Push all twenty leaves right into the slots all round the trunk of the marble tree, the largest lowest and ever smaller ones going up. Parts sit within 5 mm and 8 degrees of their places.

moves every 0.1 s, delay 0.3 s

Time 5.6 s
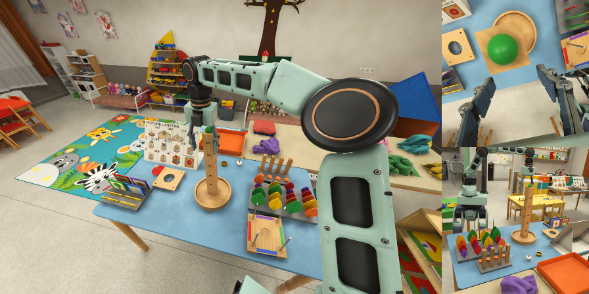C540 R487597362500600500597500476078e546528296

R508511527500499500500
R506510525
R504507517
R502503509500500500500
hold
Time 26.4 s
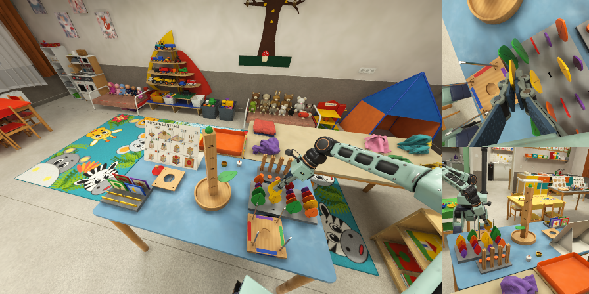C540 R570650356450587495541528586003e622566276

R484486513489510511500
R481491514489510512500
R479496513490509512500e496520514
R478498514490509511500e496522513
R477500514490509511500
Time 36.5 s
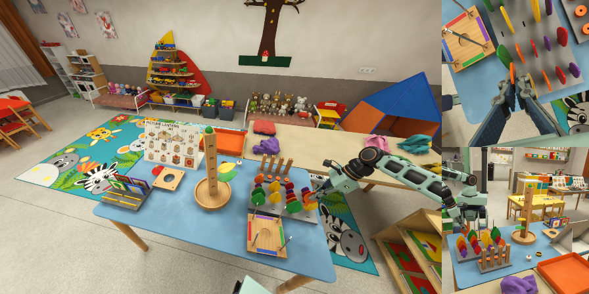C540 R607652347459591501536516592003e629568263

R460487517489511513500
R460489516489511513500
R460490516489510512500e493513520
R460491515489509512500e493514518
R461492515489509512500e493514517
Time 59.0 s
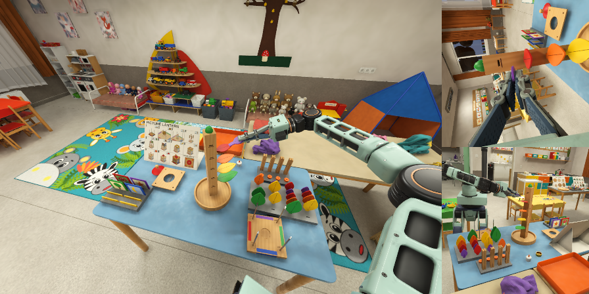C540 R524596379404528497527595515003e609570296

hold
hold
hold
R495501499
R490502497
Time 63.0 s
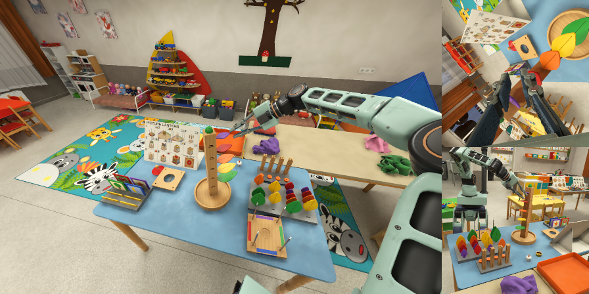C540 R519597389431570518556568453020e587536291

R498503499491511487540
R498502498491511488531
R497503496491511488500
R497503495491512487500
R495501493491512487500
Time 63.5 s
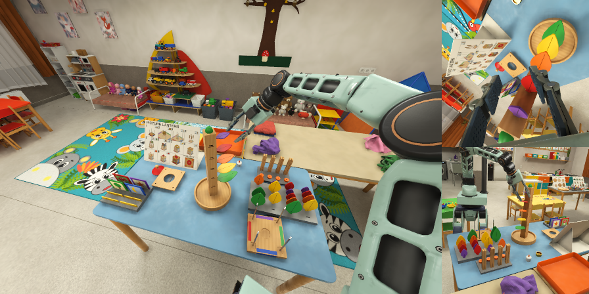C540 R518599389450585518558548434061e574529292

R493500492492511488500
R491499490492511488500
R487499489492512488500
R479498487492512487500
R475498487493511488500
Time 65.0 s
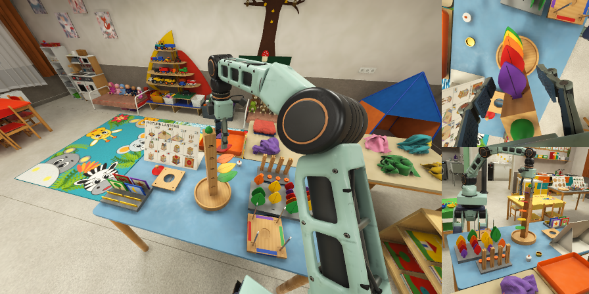C540 R503598378501600500530500405078e540530299

R478508494
R484506495
R492503497
hold
hold
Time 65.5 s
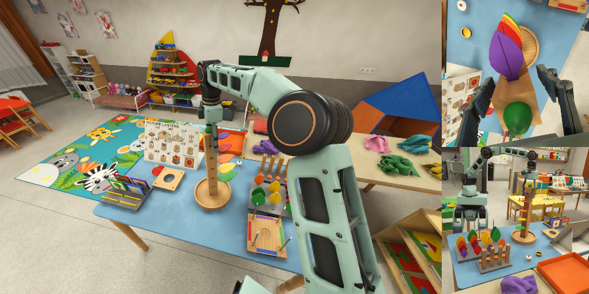C540 R493602376500600500530500405078e536531299

R500500500500500500460
R500500500500500500460
R500500500500500500460
R501500500500500500460
R500500500500500500460
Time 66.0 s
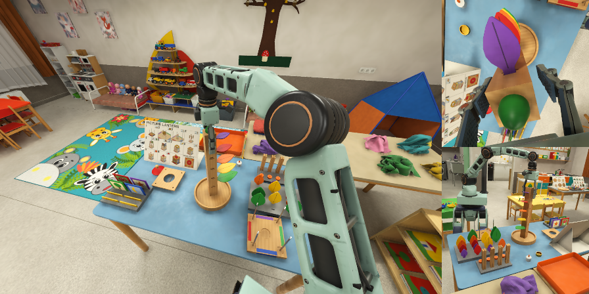C540 R491603375500600500530500405076e535531299

R500500500500500500490
R500499500500500500490
R500497500500497500490
R501495500500492500500e505501502
R500495500500484500500e505502502
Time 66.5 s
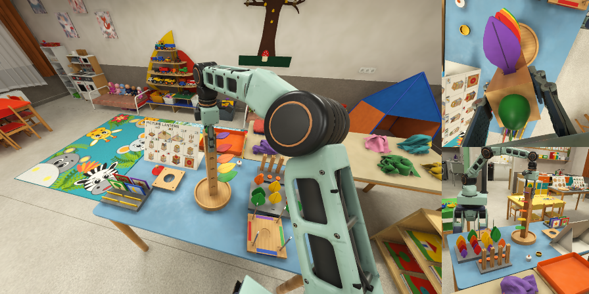C540 R491603375500600500530500405048e535531299

R500494499501479500500e504501502
R500494499501476500500e504501501
R500494499501473500500
R500494500501472500500
R500493499501472500500
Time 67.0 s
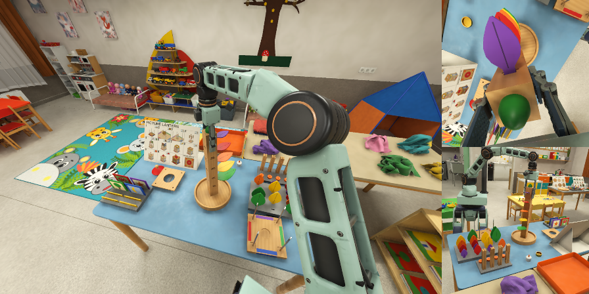C541 R491603375500600500552500414048e537532300

R501493499501472500500
R501493499501472500500
R500493499501472501500
R500492498501472501500
R500492498501471500500
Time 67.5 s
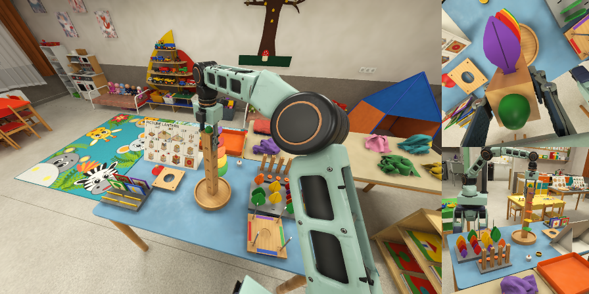C541 R491603375500600499588500452048e539533301

R500493498501471500500
R501493499501472500500
R500493499501473501500
R500493498500476500500
R501494499501480500500e504503503
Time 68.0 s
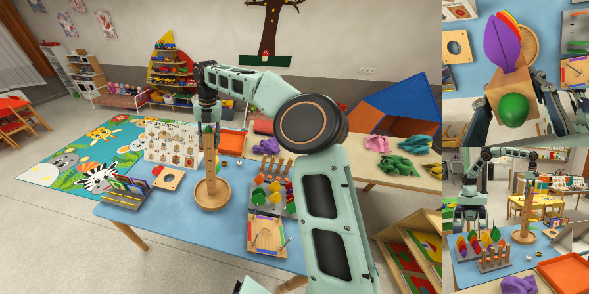C541 R491602375500600499600500499048e540534302

R500495499501485501500
R500497498500490501500
hold
hold
hold
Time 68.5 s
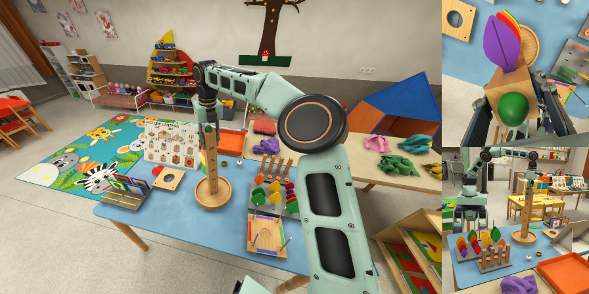C541 R491602375500600500590500543048e542535303

R500499498500500500500
hold
hold
hold
R501499497500500500530
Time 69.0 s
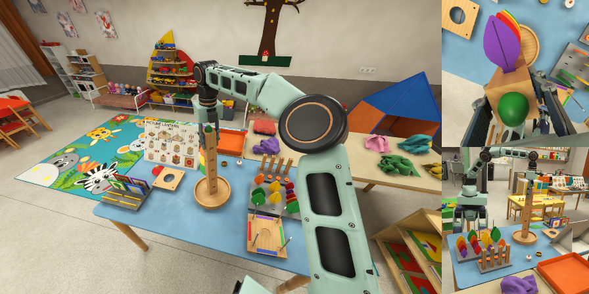C541 R491602376499600500589501545048e542536303

hold
hold
hold
hold
hold
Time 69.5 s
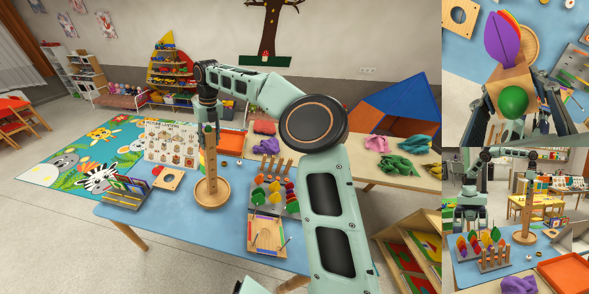C540 R491601376499600501589501545065e542535304

R500500499
R503497493
R507493485
R514494479500498500500
R520500479500495501500
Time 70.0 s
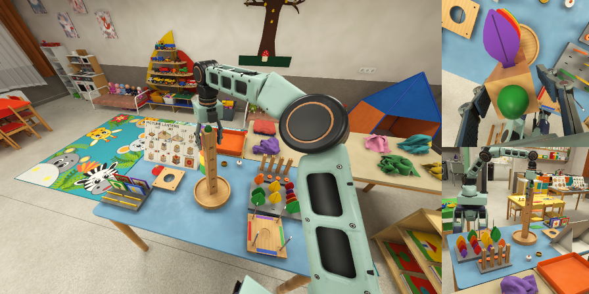C541 R492601374499600500589501545078e543534302

R530509486500492502500
R541517493500489503500
R546523500501488505500
R547524505501488505500e538503493
R547526506501488505500
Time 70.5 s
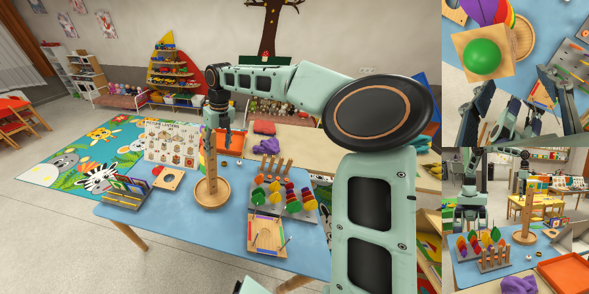C540 R503603367497600501585502553078e553526294

R547527507502488505460
R547527507503488505460
R545528506503489505460
R545530506503489506460
R545529506503489506460
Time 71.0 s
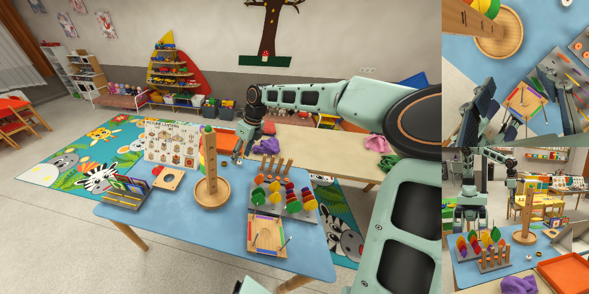C540 R528617369487599502570508571073e573527290

R545530504504489505473e538525497
R544531504505489505500
R544532503505490506500
R543532502505490506500
R543533501506490506500
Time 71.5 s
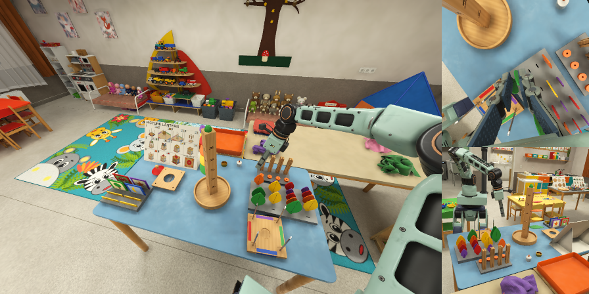C540 R555635372474596504550510586014e597541288

R542533500506490505500
R541534499506490505500
R538533498507490505500
R532527497506492504500
R524519498504495503500
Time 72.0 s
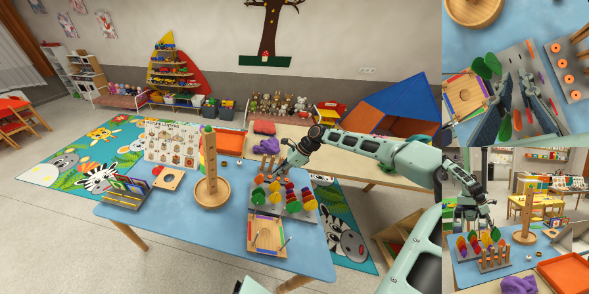C540 R578653372461592507531505595014e614560285

R513511499503498501500
hold
R500500499500500499500
hold
R500500501
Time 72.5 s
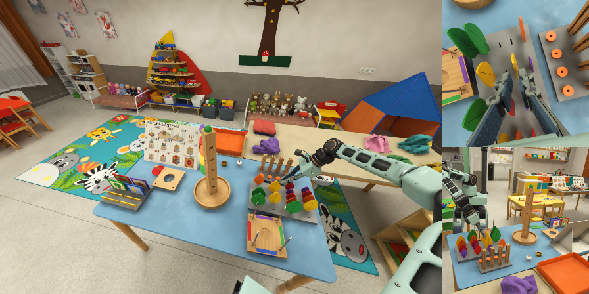C540 R588662371455589510522500597014e621570281

R497507502
R492516504
R488526505499499499500
R485531505e497518511
R486528503500500500500
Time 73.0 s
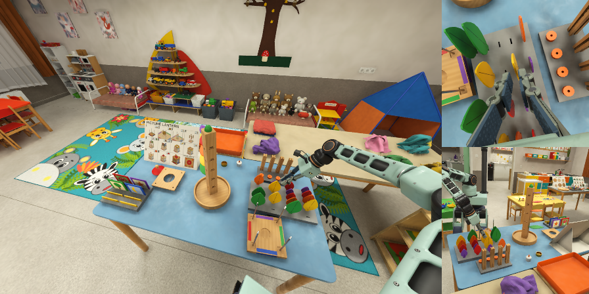C540 R588664372456589510522500597014e620570282

R489520502
R495511501
hold
R500500500
R500499500500500500486
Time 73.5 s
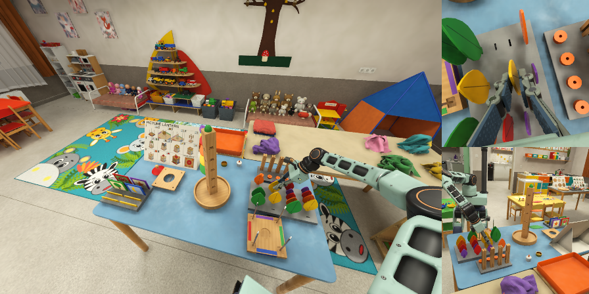C540 R581678374456589509521501598014e619578287

hold
hold
hold
hold
hold
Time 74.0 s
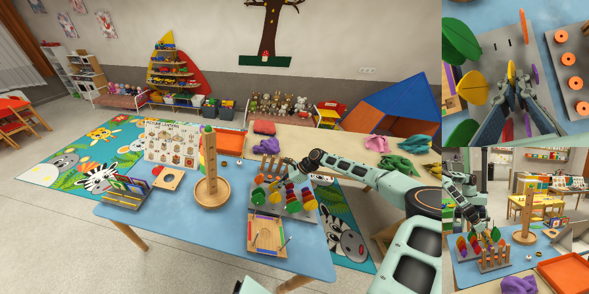C540 R581678374456589509522501598003e619579288

hold
R500493500
R500484500
R496480501499502501500
R492481502496503503500
R485483503492505507500
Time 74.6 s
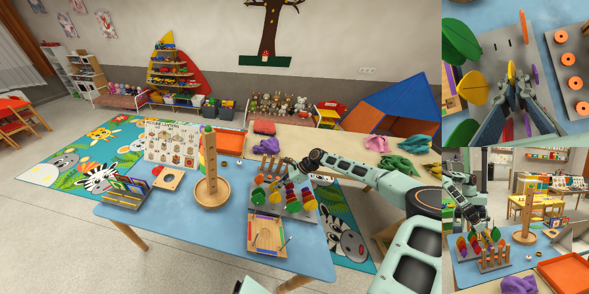C540 R581676374456589509522501598003e619576287

R479486505490508510500
R476490506488510510500
R476490506488510511500
R475491506488510511500
R476491506487510511500
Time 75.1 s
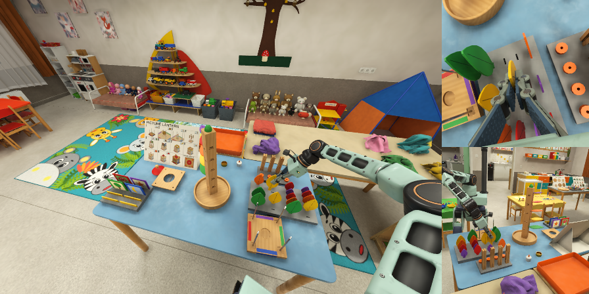C540 R575667375449586504529513595003e616576290

R475491507487509511500
R476492507488509511500
R477492507488510511500
R477491507487510512500
R477491508487509512500
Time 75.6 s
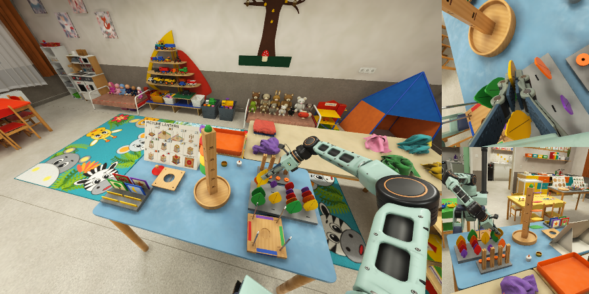C540 R561662378433574496541541581003e610582298

R476491508488509511500
R477491508488509511500
R477491509487509511500
R478492510487509511500
R478492510487509512500e494519504
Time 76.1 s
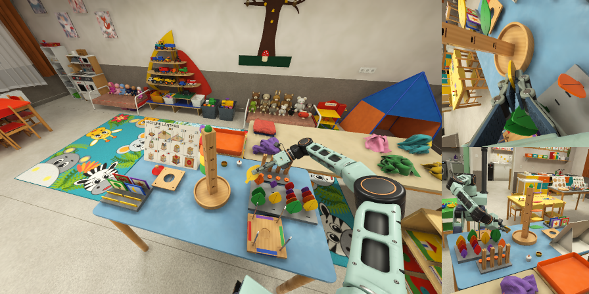C540 R547657383417556493542570558003e605591304

R479492509487509512500
R480491510487508511500
R479491511487508511500
R480492512488508511500
R484494510490506509500
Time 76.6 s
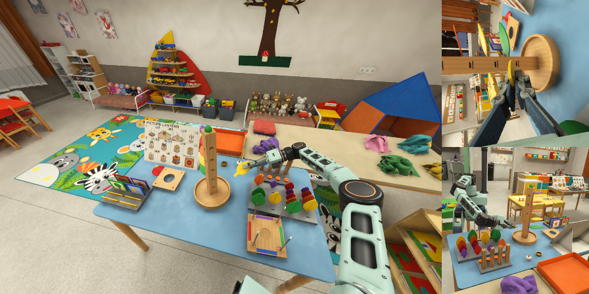C540 R536653387408538496534588534003e601599307

R489495507492504507500
R494497504496503504500
hold
hold
hold
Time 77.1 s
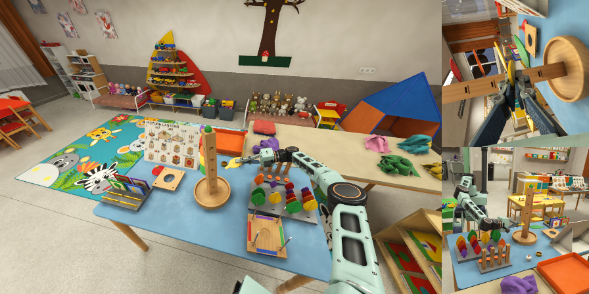C540 R527649393402521501521597511003e597605309

R492501496
R483502492
R478504490499499500500
R478504490
R482504491
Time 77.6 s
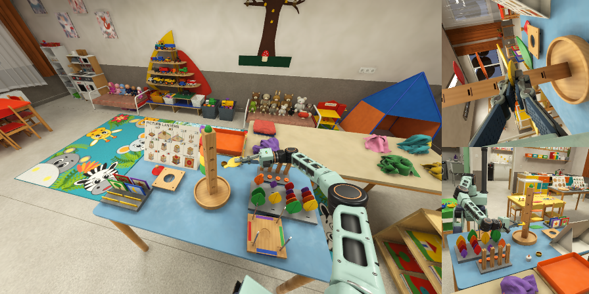C540 R524649392402520502520597510003e599604308

R488503493
R491503495
R492502496
R493502496
R493502497
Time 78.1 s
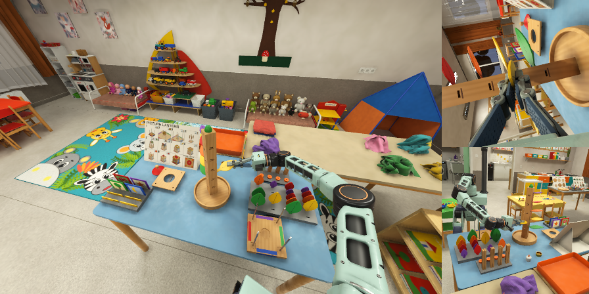C540 R514651387402520501520598509003e600604307

R494502497
R495502497
R497501499
hold
hold
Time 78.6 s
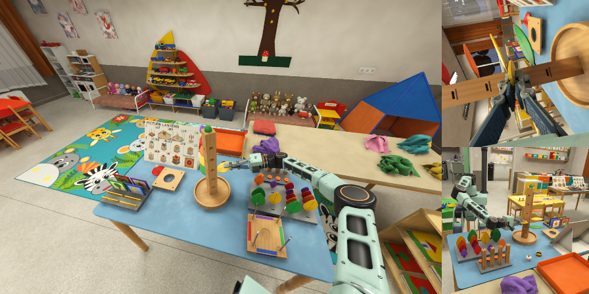C540 R511652385402519501519598509003e601604307

R499500500500500500514
hold
R499500500
R500500500
R506499500
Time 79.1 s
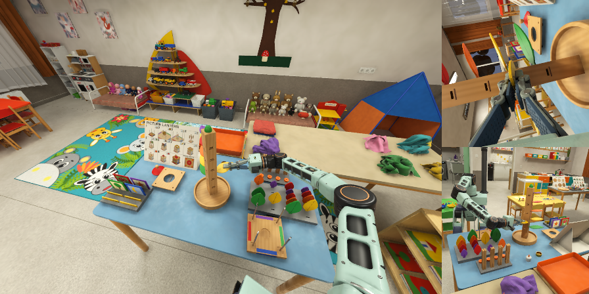C540 R510652385402520500520598509007e601604307

R515497500
R525495500501500500500
R532494499502499499500
R532495500504498496500
R526499502508496493500e501493500
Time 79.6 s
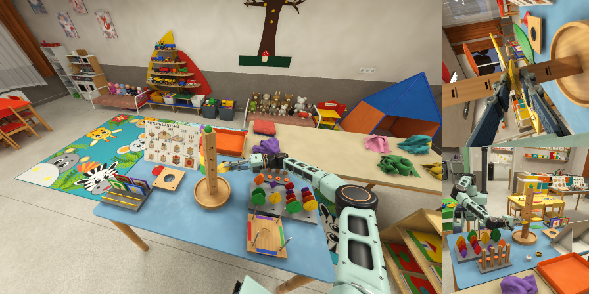C540 R514651385402520501520598509020e603603306

R520504503511494491500e496494504
R517506504512493490500e493492506
R516507503512493489500e494490505
R516507503513493489500
R516507503513493489494
